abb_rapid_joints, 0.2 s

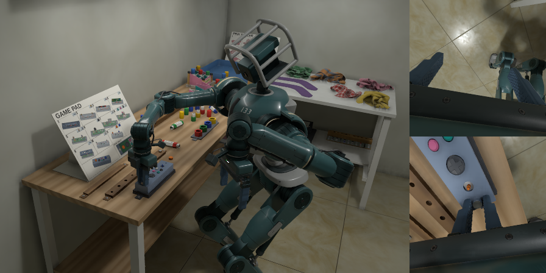R joints 90 3 -89 65 -91 91 -147, 520 30 60, 0 0 -100, -49 87 0, 19. L joints 149 80 -122 104 -74 113 -155, 352 432 237, 0 0 -100, 0 -100 0, 110. Torso joints 252. Base. Camera 775 1193 838, -35 -82 -44, -93 37 5
T_ROB_R: MoveAbsJ [89.5,2.8,-89.0,64.6,-90.9,91.0,-147.3], vmax, fine, tool0;
T_ROB_R: g_MoveTo 19.4;
T_ROB_L: MoveAbsJ [148.9,79.8,-121.9,104.5,-73.8,113.0,-154.9], vmax, fine, tool0;
T_ROB_L: g_MoveTo 110.0;
Set_torso [251.5];
Set_base [0.0,0.0,0.0];

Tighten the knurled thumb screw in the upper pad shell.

T_ROB_R: MoveAbsJ [89.6,2.9,-89.0,64.6,-90.9,90.9,-153.3], vmax, fine, tool0;
